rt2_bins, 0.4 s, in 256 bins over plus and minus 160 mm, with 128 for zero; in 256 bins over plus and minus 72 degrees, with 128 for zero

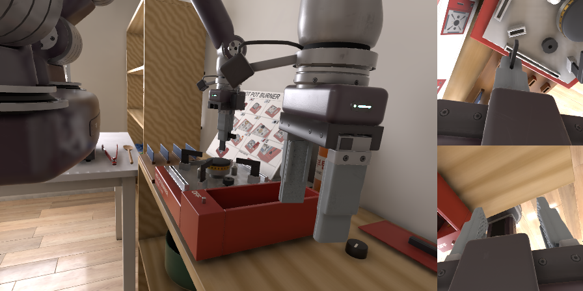R 350 -313 149, 0 0 -100, -26 -97 0, 69. L 461 121 138, 0 0 -100, -94 -35 0, 3. Base. Camera 158 -492 262, 41 88 -22, 91 -41 7

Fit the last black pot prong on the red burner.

0 128 128 128 128 128 128 68 130 113 133 128 128 58 255 128 128 128
